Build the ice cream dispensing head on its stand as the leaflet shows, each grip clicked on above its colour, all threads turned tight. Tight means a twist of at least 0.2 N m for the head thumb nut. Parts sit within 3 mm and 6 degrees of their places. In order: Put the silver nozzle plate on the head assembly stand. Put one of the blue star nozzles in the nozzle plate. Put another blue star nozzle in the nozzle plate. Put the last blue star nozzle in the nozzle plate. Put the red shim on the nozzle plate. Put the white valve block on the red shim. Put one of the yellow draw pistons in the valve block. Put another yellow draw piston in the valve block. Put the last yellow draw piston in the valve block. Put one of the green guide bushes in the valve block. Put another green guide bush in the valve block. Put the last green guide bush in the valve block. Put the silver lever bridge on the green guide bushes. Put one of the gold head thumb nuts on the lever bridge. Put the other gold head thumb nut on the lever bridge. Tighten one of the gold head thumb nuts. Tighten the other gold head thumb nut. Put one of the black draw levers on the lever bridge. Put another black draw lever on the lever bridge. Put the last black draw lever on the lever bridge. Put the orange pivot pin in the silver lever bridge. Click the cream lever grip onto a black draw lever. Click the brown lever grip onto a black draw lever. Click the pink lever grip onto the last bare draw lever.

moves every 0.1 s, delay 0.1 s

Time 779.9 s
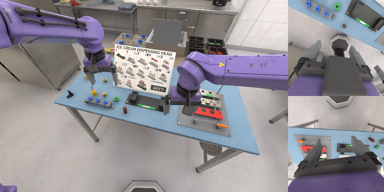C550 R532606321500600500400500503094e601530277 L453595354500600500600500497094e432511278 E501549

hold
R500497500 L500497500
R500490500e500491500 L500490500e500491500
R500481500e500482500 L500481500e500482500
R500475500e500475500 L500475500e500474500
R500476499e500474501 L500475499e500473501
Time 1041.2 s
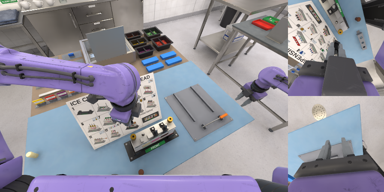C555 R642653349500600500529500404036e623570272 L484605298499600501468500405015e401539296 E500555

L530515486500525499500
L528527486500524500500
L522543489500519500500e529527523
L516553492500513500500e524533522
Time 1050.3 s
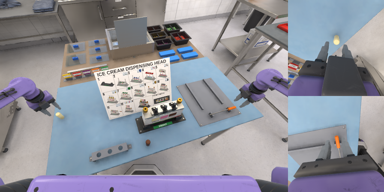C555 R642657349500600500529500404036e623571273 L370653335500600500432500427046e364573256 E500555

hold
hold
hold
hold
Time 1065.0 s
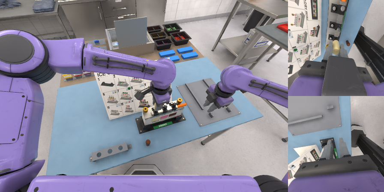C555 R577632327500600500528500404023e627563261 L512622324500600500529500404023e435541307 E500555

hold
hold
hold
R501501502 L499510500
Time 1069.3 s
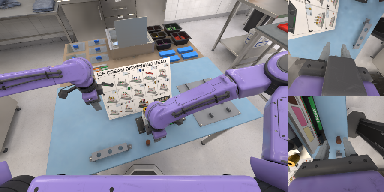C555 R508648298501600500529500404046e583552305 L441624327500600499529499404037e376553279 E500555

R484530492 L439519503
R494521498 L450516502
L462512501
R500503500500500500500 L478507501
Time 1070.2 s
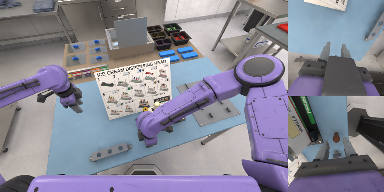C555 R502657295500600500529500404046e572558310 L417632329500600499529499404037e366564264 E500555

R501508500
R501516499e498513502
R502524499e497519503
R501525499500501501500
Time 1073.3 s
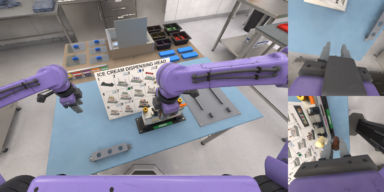C555 R518613312499600500528500404024e598540292 L417632329500600499529500404037e366564264 E500555

R542482546e520509487
R536499539
R528515530
R517526518
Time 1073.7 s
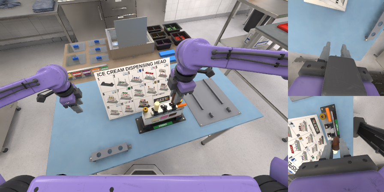C555 R531606326499600500528500404024e605543287 L417631329500600499529500404037e366564264 E500555

R509527510
R503519503
hold
hold
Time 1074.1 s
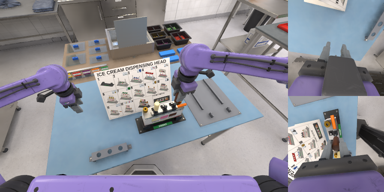C555 R536614331500600500528500404024e607547287 L417632328500600499529500404037e366564263 E500555

R500500500500499500500
R500500500
hold
hold
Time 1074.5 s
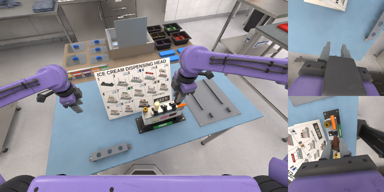C555 R536615331500600500528500404024e607547288 L417631329500600499529500404037e366564264 E500555

R500503501
R500507502501501500500
R500509502
R500510502
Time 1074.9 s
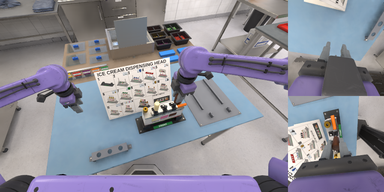C555 R536616331500600500528500404024e607548288 L417632329500600499529500404037e366564264 E500555

R500512500
R500514500
R500513499e501508503
R500511500e501508503
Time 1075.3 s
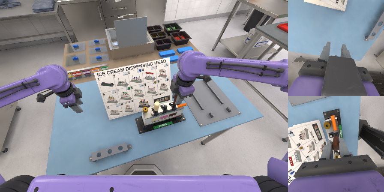C555 R536620332500600501528501404024e607549289 L417632329500600499529500404037e366564264 E500555

R500509500
R500511500
R500514500
R500516500
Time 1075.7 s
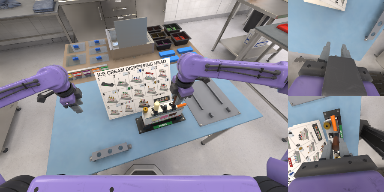C555 R536622332500600502528502404024e607551290 L417632329500600500529500404037e367564264 E500555

R500516500
hold
hold
R501511500
R501506500
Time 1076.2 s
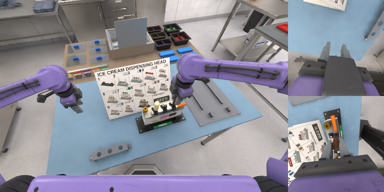C555 R536622333500600502528502404024e607551291 L417632329500600500529500404037e367564265 E500555

R501501500
R500497500
R500496500
hold
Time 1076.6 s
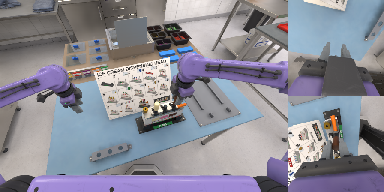C555 R536622332500600501528501404024e607550289 L417632329500600499529500404037e366564264 E500555

hold
hold
hold
R500500499
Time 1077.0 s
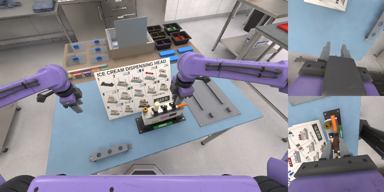C555 R536621332500600501528501404024e607550289 L417632329500600499529500404037e366564263 E500555

R500501499500500500513
hold
hold
hold
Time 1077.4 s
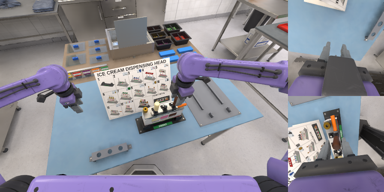C555 R536621332500600501528501404037e607550289 L417632329500600499529500404037e366564264 E500555

hold
R500501500
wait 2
R500489500 L501494503500504499509
R501477500 L502488507500509499500
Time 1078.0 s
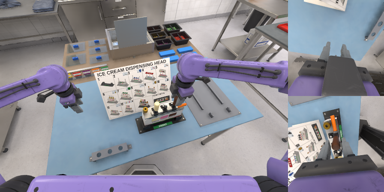C555 R536622332500600501528501404037e607550289 L417632329500600499529500404037e366564264 E500555

R506462500e504488490 L504480511501515498500
R514458499e509489484 L505474514501519498500
R529475497e518500479 L506470517501522498500
R543500496e527513474 L507468518500523497500
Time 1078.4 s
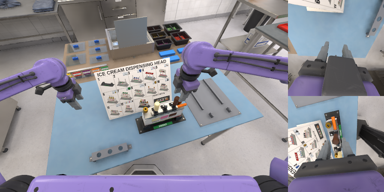C555 R538610331500600501528501404037e608547286 L419625332502600500512500401046e367562265 E500555

R552522495e532524471 L507467518500524497500
R554532495e532530469 L508467519500524497500
R553536494 L507467518500524498500
R552536494 L506468518500524498500
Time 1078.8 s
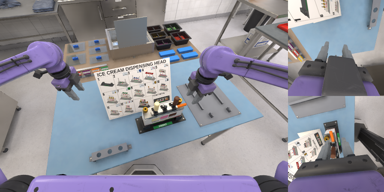C555 R554616330499600501528501404037e617553277 L421614338505600499484500401046e369558269 E500555

R550535494 L506467518500524497500
R548533495 L506467518499524497500e512490517
R540528496499500499500 L506467517499524497500
R530520497 L506468517499524498500
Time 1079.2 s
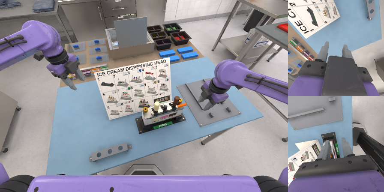C555 R571628328499600500528501404037e625562266 L423603344507600497457500410046e373553275 E500555

R518512498 L506469517499523498500
L505471516499522498500
L504476513499518498500
L503482509499514499500
